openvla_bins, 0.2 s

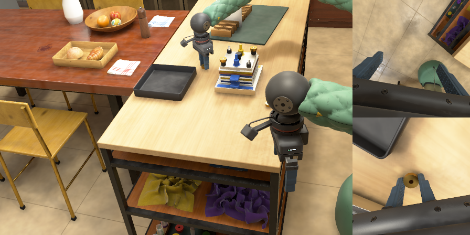R 131 -242 1803, 13 79 60, -44 -50 74, 29. L 249 115 903, 13 79 60, 0 -61 79, 110. Base. Camera 927, -13 -79 -60

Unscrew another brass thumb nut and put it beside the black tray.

128 128 128 127 128 129 97 128 128 128 128 128 128 255 128 128 128
